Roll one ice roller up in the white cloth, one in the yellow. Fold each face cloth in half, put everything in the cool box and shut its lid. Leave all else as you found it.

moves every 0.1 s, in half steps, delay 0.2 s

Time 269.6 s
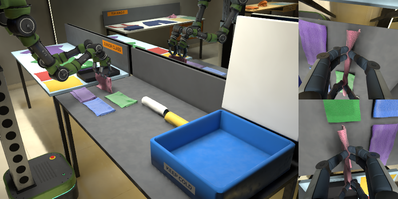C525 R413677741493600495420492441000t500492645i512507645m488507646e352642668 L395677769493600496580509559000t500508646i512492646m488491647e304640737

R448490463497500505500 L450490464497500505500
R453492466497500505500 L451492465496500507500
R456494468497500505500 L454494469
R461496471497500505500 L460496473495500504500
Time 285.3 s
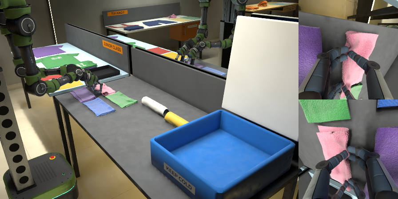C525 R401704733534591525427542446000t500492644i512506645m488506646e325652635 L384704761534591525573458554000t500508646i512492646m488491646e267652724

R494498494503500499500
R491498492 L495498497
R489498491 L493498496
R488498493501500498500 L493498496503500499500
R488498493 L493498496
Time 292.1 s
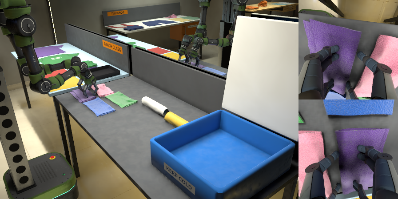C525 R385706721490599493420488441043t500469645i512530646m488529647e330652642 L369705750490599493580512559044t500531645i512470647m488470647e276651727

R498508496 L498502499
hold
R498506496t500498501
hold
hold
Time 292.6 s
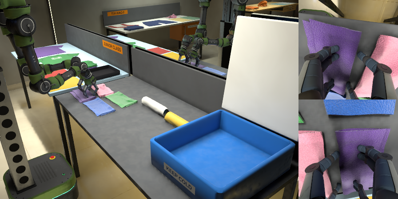C525 R385706721490599494420489441043t500470645i512530646m488530647e330652642 L369706750490599493580512559044t500531645i512470647m488470646e276651727

Rt500504500i500495500m500495500 L498500499499500502500t500496500i500505500m500505500
R497506498496500502500
R497504498 L500500500498500503500t500496500i500505500
R497504498495500504500t500504500i500495500m500495500 Lt500496500i500505500m500505500
R498504496497500505500t500504500m500495500 L500502500498502503500t500496500i500505500m500505500
R499504497497500505500i500495500m500495500 L498504499496502502500t500496500i500505500m500505500
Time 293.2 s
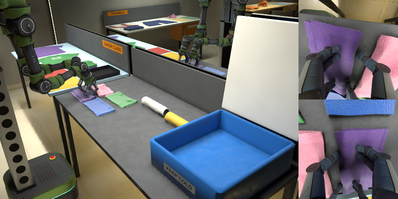C525 R385706721490599493420488441037t500473645i512526646m488526647e330652642 L369706750490599492580513559037t500528645i512474647m488474646e276651727

R499502497497500505500t500504500i500495500m500495500 L498504499496500502500t500496500i500505500m500505500
R498504499495500504500t500504501m500495500 L498502499498500503500t500496500i500505500m500505500
R497504498495500504500i500495500m500495500 L497504498498500503500t500496501i500505500m500505500
Rt500504501i500495500m500495500 L498502499498500503500t500496501i500505500m500505500
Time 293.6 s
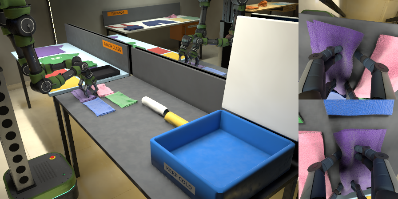C525 R385706721488599492420485441029t500476645i512522646m488522647e331652643 L369706750488599491580515558028t500523645i512479647m488479647e277650727

R497504498497500505500t500505500m500495500 L498502499498500503500t500496501i500505500m500505500
R497504498497500505500t500505500i500495500m500494500 L498504499497500505500t500495500i500505500m500505500
R498504499497500505500t500505500i500495500m500494500 Lt500495500i500506500m500505500
R498504499497500505500t500505500i500495500m500494499 L498504499497500505500t500495500i500506500m500505500
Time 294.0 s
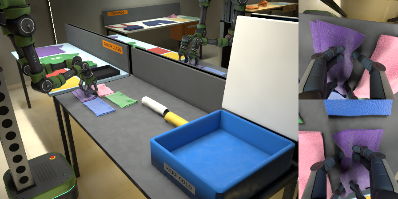C525 R385706721487599490421483442020t500481646i512518647m488517647e331652644 L369706750487599490579517558018t500519646i512483647m488483647e279650727

Rt500505500i500495500m500493499 L498502499t500495500i500506500m500506500
R498504499496500502500t500505500i500494500m500493499 L498502499498500503500t500495500i500506500m500506500
R498504499496500502500t500506500i500494500 Lt500494499i500507499m500506499
Rt500501499i500493499m500499499 L497504501499500502500t500495499i500507499m500507499
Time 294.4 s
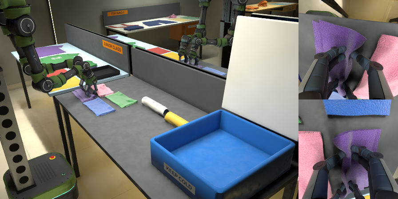C525 R385706721484598488421480442012t500485646i512514647m488514647e332651646 L369706750484598488579520558010t500514646i512488647m488487647e280650728

Ri500492499m500499499 Lt500498499i500502499m500505499
Rt500504499i500496499m500497499 Lt500488495i500509496m500509496
Rt500513495i500490495m500489496 Lt500479489i500517492m500516492
Rt500522490i500483492m500482493 Lt500472484i500522489m500521489
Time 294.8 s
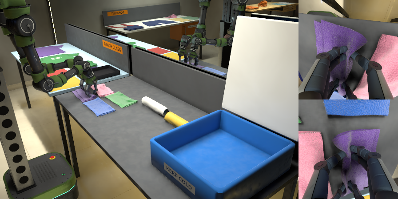C525 R385706721483598487421479442010t500485646i512512648m488513647e333651647 L369706750483598487579521558006t500513647i512490648m488490648e281650728

Rt500528485i500478489m500478490
hold
Rt500526486 Lt500474486
hold
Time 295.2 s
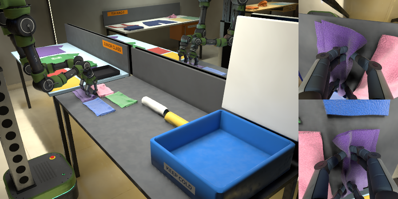C525 R385706721483598487421478442005t500488645i512510647m488510646e333651647 L369706750483598487579521558003t500511645i512491646m488491646e281650728

R498494496 L498494499
R498484496 L497484498501500498500
R498472496503500499500 L497470498
R497462498504498498500 L494462499502500497500
R497454498 L494454499
R495450497502500497500 L493450496504500498500
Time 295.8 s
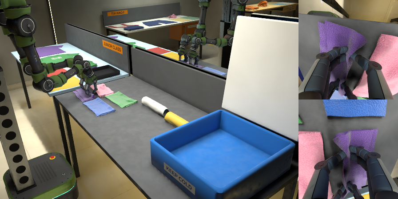C525 R385704721483598487421479442004t500488645i512509647m488510646e333651646 L369703750483598487579521558003t500511645i512491646m488491646e280650728

R495446497502500497500 L493446496505500496500
R495444497503500495500 L492444495505500496500
R495440497504500493500 L490440494503500495500
R494438494504500493500 L489438491503500495500
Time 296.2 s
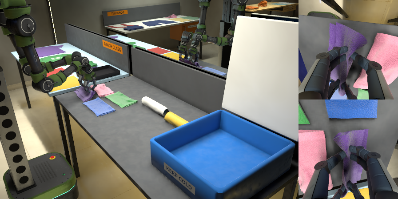C525 R385696721485598489421481441004t500488645i512509647m488510646e332651645 L368696750485598489579518558003t500511645i512492646m488491646e279650728

R493436493504500493500 L489434491504500493500
R491434492504500493500 L488434490504500493500
R492432495506500494500 L486432491505500492500
R492430495506500494500 L486432491504500493500
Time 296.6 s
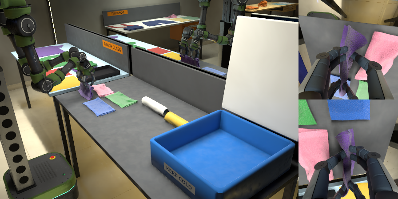C525 R384686720489599491421486441004t500488645i512509647m488509646e331652645 L367686748489599492580514558003t500511645i512492646m488492646e278650727

R492428495504500493500 L486430491506500494500
R493428496504500493500 L488428493506500494500
R493428496504500493500 L489428491
R494430494503500495500 L490428494503500495500
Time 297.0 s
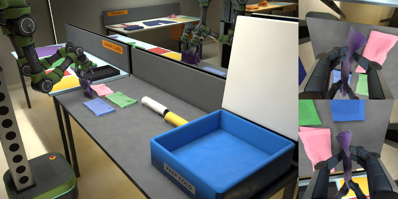C525 R383675719492600495420490440004t500488645i512509646m488509645e331652644 L365675747493600494580509559003t500511646i512492646m488492646e276651726

R494430494503500495500 L490430494503500495500
R496430495503500495500 L490430494503500495500
R495430497 L492432495503500495500
R495432497502500497500 L492432495
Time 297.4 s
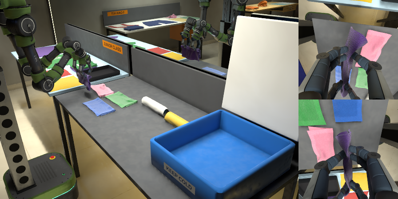C525 R383664719495600497420494440004t500488645i512509646m488509645e332651646 L364664746496600497581506559003t500512646i512492646m488492646e278650726

R495436497502500497500 L492436495502500497500
R496438495502500497500 L492438495504500498500
R496442495502500497500 L493440496
R496444495502500497500 L495442497504500498500
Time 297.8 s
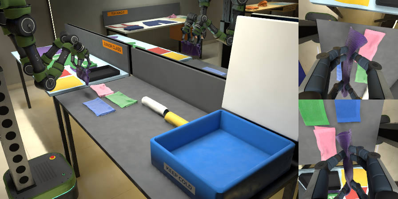C525 R382653719497600498420497440004t500488645i512509646m488509645e334651650 L363653746498600498581503559003t500512646i512492646m488492646e282650727

R497448498 L495448497
R497450498501500498500 L495452497501500498500
R498456499501500498500 L495456497501500498500
R497460498 L497460498
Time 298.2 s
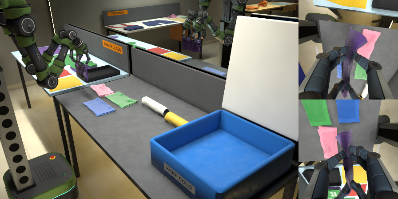C525 R382644718499600499420499440004t500488645i512509646m488509645e337649655 L362644745499600500581501559003t500512646i512492646m488492646e286648727

R497472498 L497470498
hold
hold
R498496499
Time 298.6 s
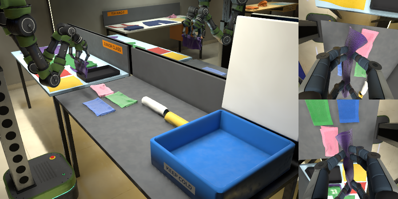C525 R382639718499600500420499440004t500488645i512509646m488509645e339648659 L362639745500600500581500559003t500512646i512492646m488492646e290647727

hold
hold
hold
R498500499501500498500
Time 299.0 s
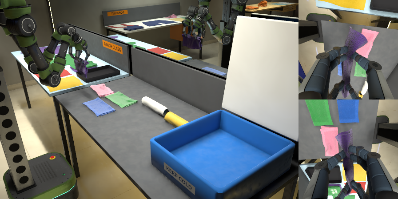C525 R382638718499600500420499440004t500488645i512509646m488509645e339648659 L362638745500600500581500559003t500512646i512492646m488492646e291647727

hold
hold
hold
hold
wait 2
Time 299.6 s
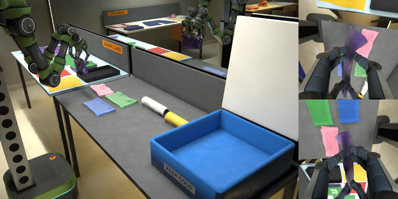C525 R382638718500600500420500440004t500488645i512509646m488509645e339648659 L362638745500600500581500559003t500512646i512492646m488492646e291647727

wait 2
B500498500
B500495500
R499498497 B500491500
B500486500
B500481500
B500477500
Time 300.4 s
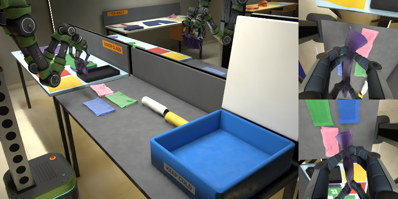C525 R382638717500600500420500440004t500488645i512509646m488509645e340648658 L363638744500600500581500559003t500512646i512492646m488492646e292647726

B500474500
B499470500
B499466500
B499462500
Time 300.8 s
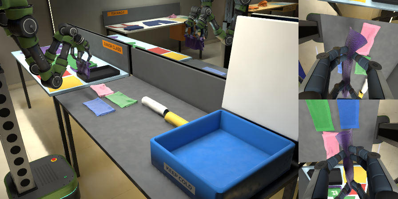C525 R388638709500600500420500440004t500488645i512509646m488509645e346648650 L368638737500600500581500559003t500512646i512492646m488492646e297647719

B500458501
B500455501
B500451500
B499448500
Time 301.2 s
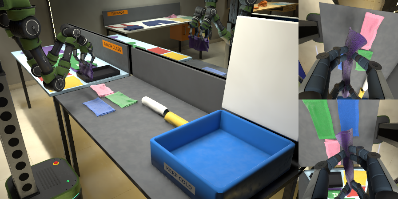C525 R397638697500600500420500440004t500488645i512509646m488509645e354648638 L377638724500600500581500559003t500512646i512492646m488492646e306647706

B499445500
L498498496 B499442500
B500439500
B500437500
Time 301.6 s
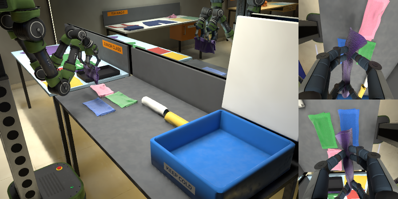C525 R409638680500600500420500440004t500488645i512509646m488509645e367648621 L389638707500600500581500559003t500512646i512492646m488492646e319647689

B499435500
B499432500
B499430501
B500428501
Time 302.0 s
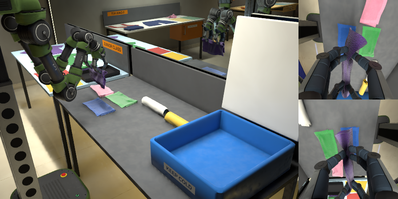C525 R425638659500600500420500440004t500488645i512509646m488509645e382648600 L405638686500600500581500559003t500512646i512492646m488492646e334647668

B499426500
B499425500
B499424500
B500424500
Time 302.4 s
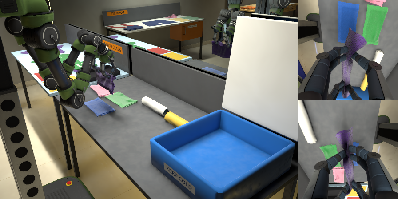C525 R442638636500600500420500440004t500488645i512509646m488509645e400648577 L422638663500600500581500559003t500512646i512492646m488492646e351647645

B499423500
B499422501
B499422501
B499422500
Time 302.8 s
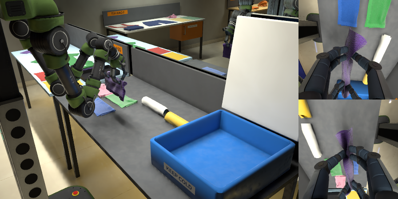C525 R461638610500600500420500440004t500488645i512509646m488509645e418648551 L441638637500600500581500559003t500512646i512492646m488492646e370647619

B499423500
B499423500
B500424500
B499425500
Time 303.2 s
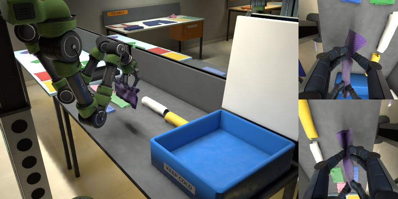C525 R479638584500600500420500440004t500488645i512509646m488509645e437648525 L460638611500600500581500559003t500512646i512492646m488492646e389647593

B499426501
B499427501
B500429500
B499431500
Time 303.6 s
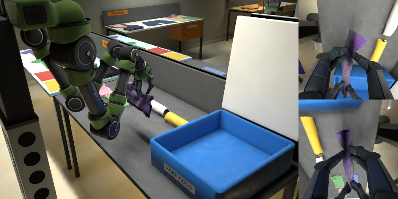C525 R498638559500600500420500440004t500488645i512509646m488509645e456648500 L478638586500600500581500559003t500512646i512492646m488492646e407647568

B499433500
B499436500
B500438500
B500441500
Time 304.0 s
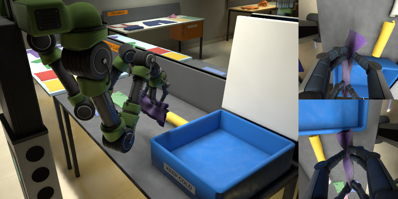C525 R515638536500600500420500440004t500488645i512509646m488509645e473648477 L495638563500600500580500559003t500512646i512492646m488492646e424647545

B500443501
B499447500
B499450500
B499454500
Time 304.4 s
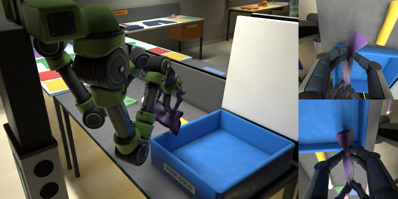C525 R530638516500600500420500440004t500488645i512509646m488509645e487648457 L510638543500600500580500559003t500512646i512492646m488492646e439647525

B500457501
B500460500
B500464500
B499468500
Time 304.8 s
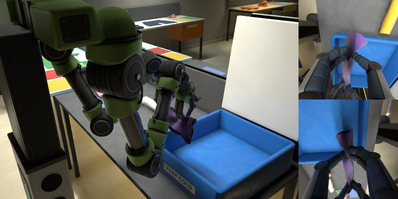C525 R541638501500600500420500439004t500488645i512509646m488509645e499648442 L521638527500600500580500559003t500512646i512492646m488492646e450647509

B499472500
B500476500
B500480500
B500484500
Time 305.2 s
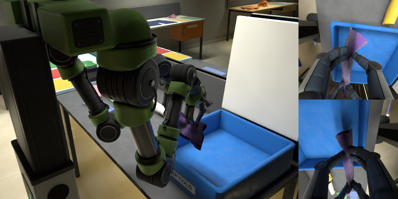C525 R549638490500600500420500440004t500488645i512509646m488509645e507648431 L529638516500600500580500559003t500512646i512492646m488492646e458647498

B500488500
B500493500
hold
hold
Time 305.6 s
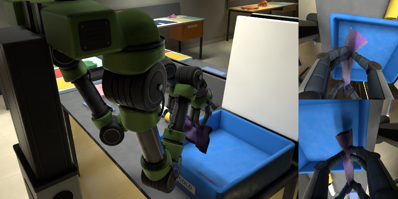C525 R554638484500600500420500440004t500488645i512509646m488509645e511648425 L534638511500600500580500559003t500512646i512492646m488492646e463647493

hold
hold
hold
hold
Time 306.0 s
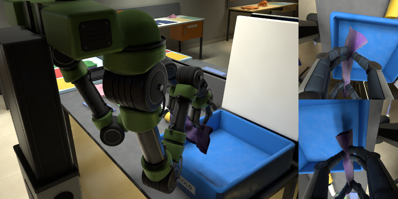C525 R554638484500600500420500440004t500488645i512509646m488509645e512648424 L534638511500600500580500559003t500512646i512492646m488492646e463647492

hold
hold
R497506493 L497506493
R496514488 L496514488
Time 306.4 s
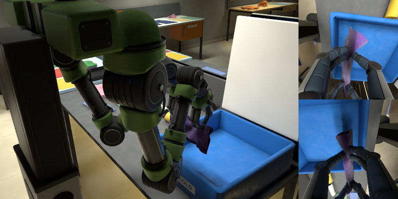C525 R554638484500600500420500440004t500488645i512509646m488509645e512648424 L534638510500600500580500559003t500512646i512492646m488492646e463647492

R497524482 L497524482
R498528477 L498528477
R499530476 L497532475
R497532475500502500500 L497534475500498500500
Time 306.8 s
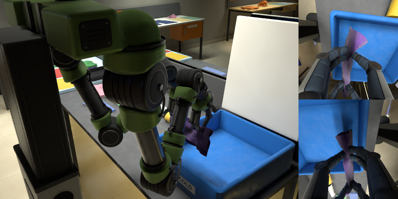C525 R553641482500600500420500440004t500488645i512509646m488509645e510649422 L534641509500600500580500559003t500512646i512492646m488492646e461647492

R497536475 L496536476
R497538475499502502500 L496538476
R497540475499500502500 L496540476499500502500
R499542476 L497542475
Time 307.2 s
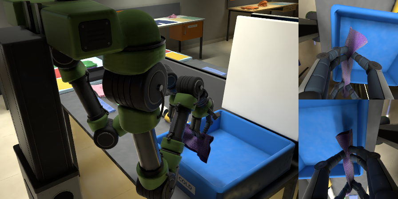C525 R553646478500600500420500440004t500488645i512509646m488509645e507650416 L533646505499600500580501560003t500512646i512492646m488492646e457649490

R500546474499500502500 L498544473
R500548474498500503500 L498546473497500501500
R498550473 L500550474496500502500
R498552473495500504500 L499554476495500504500
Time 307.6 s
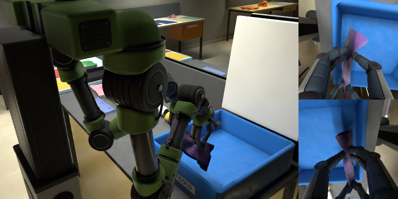C525 R554653474498600499420498440004t500488645i512509646m488509645e504652410 L533653501498600499580502560003t500512646i512492646m488492646e453650489

R499554476495500504500 L498554477496500507500
R500554478494500506500 L497554479496500507500
R498552485496500507500 L498552485496500507500
R499550490496500507500 L501550491494500506500
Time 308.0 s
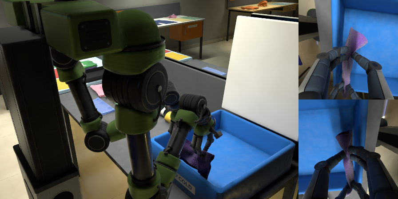C525 R554662470496600497420495440004t500488645i512509646m488509645e500652403 L533662497496600497580505560003t500512646i512492646m488492646e449651488

R502548497496500507500 L504548498494500506500
R507546504496500507500 L507544504494500506500
R509542508494500506500 L509542508496500507500
R512538510494500506500 L512538510496500507500
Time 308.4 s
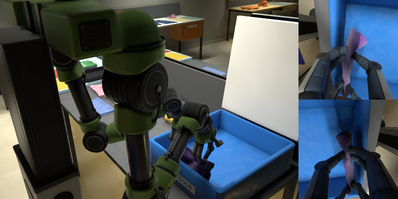C525 R554670469492599494420490440004t500488645i512509646m488509645e498652401 L534670496492599494580510559003t500511646i512492646m488492646e447651488

R516534512493500507500 L515534514495498508500
R519530515495500508500 L518530516493498507500
R523526517494500510500 L523528517492500509500
R526526519494500510500 L525526521492500509500
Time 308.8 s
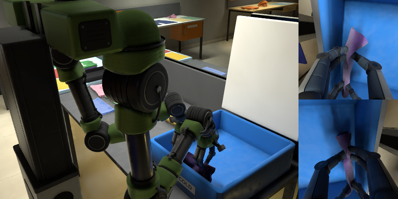C525 R556676471488599491421485441004t500488645i512509646m488509646e499652402 L536676497487599491579515559003t500511646i512492646m488492646e448651489

R526524519495500508500 L526524519494500510500
R526526519493500507500 L525524521495500508500
R526524519493500507500 L523526520495500508500
R524524518493500507500 L523526520494500506500
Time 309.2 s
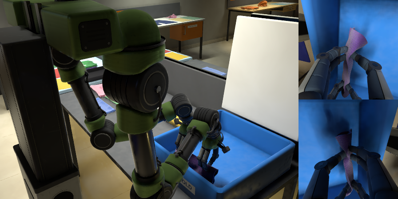C525 R560681474482598487422478441004t500488645i512509646m488510646e504652407 L540681500482598487578522559003t500511645i512492646m488491646e454650490

R524526518496500507500 L523526520494500506500
R523526520497500505500 L523526520495500504500
R523526517498500503500 L523524517497500505500
R523524517 L521524518
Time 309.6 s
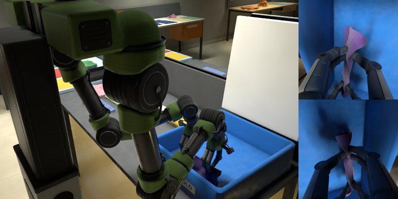C525 R564685477478596484423473442004t500489645i512509647m488510646e508651412 L544685503478596484577527558003t500511645i512491646m488491646e459648491

R521524516499500502500 L520524517
R521522516 L520524517
R519522515 L519522515
R519522515 L519522515
